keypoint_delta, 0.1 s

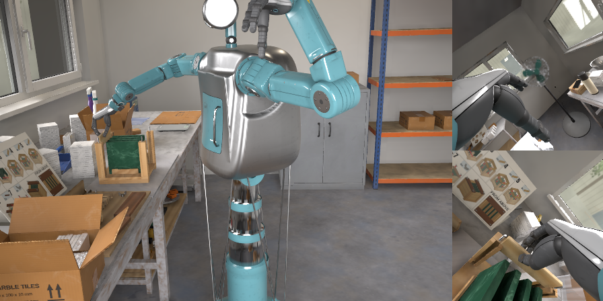R -571 454 1917, -8 99 6, -100 -8 1, 5, tips 15 38 124, 24 57 125, 7 57 125. L 61 35 960, -25 86 -45, 29 51 81, 96, tips 15 12 123, 21 -106 124, 4 -106 125. Base. Camera 666, -1 27 96, 100 3 0

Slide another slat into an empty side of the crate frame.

R488511500521498498529503498t501510496i499495498m499494497 L500500500t500500500 B500500500
